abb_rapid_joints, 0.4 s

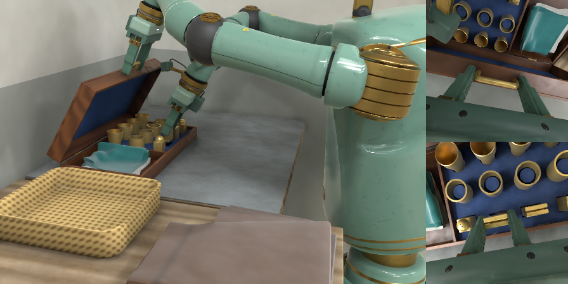R joints 117 31 -108 114 -138 89 -114, 554 -115 66, 43 -4 -90, -8 -100 0, 34. L joints 112 -9 -69 53 108 -122 -84, 636 -71 223, 35 -3 -94, 7 100 -1, 67. Torso joints 199. Base. Camera 257 1075 411, 14 -94 -29, -98 -17 5
T_ROB_R: MoveAbsJ [116.7,30.8,-107.8,113.6,-137.9,89.1,-114.2], vmax, fine, tool0;
T_ROB_R: g_MoveTo 33.7;
T_ROB_L: MoveAbsJ [111.8,-9.4,-68.7,53.1,107.9,-121.8,-83.8], vmax, fine, tool0;
T_ROB_L: g_MoveTo 67.4;
Set_torso [199.0];
Set_base [0.0,0.0,0.0];

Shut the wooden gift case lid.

T_ROB_R: MoveAbsJ [115.8,30.9,-108.3,113.6,-138.8,88.4,-113.5], vmax, fine, tool0;
T_ROB_R: g_MoveTo 27.7;
T_ROB_L: MoveAbsJ [111.6,-9.1,-68.6,53.3,107.7,-121.5,-83.7], vmax, fine, tool0;
T_ROB_L: g_MoveTo 61.2;
Set_base [0.1,-0.2,0.0];
